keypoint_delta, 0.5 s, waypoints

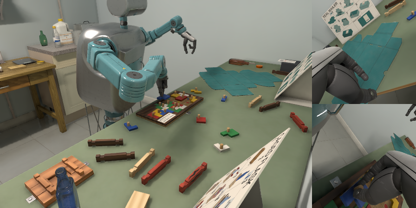R 21 460 1091, 0 100 0, 34 0 94, 1, tips 15 36 125, 16 59 126, 7 44 69. L 225 336 1519, 0 100 0, -95 0 32, 12, tips 15 -27 125, 15 -66 126, 6 -44 74. Base. Camera 1310, -1 43 90, 100 3 0

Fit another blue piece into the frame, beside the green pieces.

R493518502513500503510500495t501504499i501496499m500500500 L500500500496500502504500499t500500500i500500500m500500500 B500500500
